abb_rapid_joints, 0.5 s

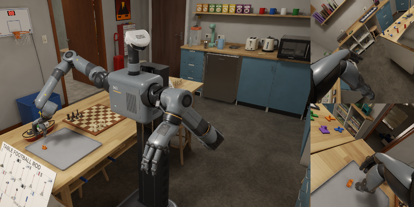R joints 21 112 -54 115 -126 59 -68, 382 -519 118, 0 0 -100, 32 -95 0, 41, tips 17 18 123, 26 75 125, 6 76 125, -13 40 66. L joints -3 61 43 132 74 -103 20, 418 439 404, 0 0 -100, -100 0 0, 96, tips 17 13 122, 29 -106 123, 6 -107 125, -18 -107 121. Torso joints 715. Base. Camera 938 837 914, -72 -56 -42, -62 79 0
T_ROB_R: MoveAbsJ [20.6,111.5,-53.5,114.8,-126.4,58.6,-68.1], vmax, fine, tool0;
T_ROB_R: g_MoveTo 40.7;
T_ROB_R: Set_thumb [16.6,18.1,123.4];
T_ROB_R: Set_index [26.1,75.1,125.1];
T_ROB_R: Set_middle [5.6,75.6,124.8];
T_ROB_R: Set_ring [-13.1,40.2,66.2];
T_ROB_L: MoveAbsJ [-3.4,61.5,42.7,131.9,73.6,-103.0,20.1], vmax, fine, tool0;
T_ROB_L: g_MoveTo 96.0;
T_ROB_L: Set_thumb [16.9,12.6,122.0];
T_ROB_L: Set_index [29.1,-106.0,123.5];
T_ROB_L: Set_middle [5.6,-106.9,124.6];
T_ROB_L: Set_ring [-18.0,-107.0,121.0];
Set_torso [714.5];
Set_base [0.0,0.0,0.0];

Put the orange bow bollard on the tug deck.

T_ROB_R: MoveAbsJ [18.2,101.8,-55.2,109.8,-135.5,59.1,-64.1], vmax, fine, tool0;
T_ROB_R: Set_thumb [16.7,17.9,123.4];
T_ROB_R: Set_index [25.9,75.1,125.0];
T_ROB_R: Set_middle [5.6,76.0,124.8];
T_ROB_R: Set_ring [-13.4,40.9,65.6];
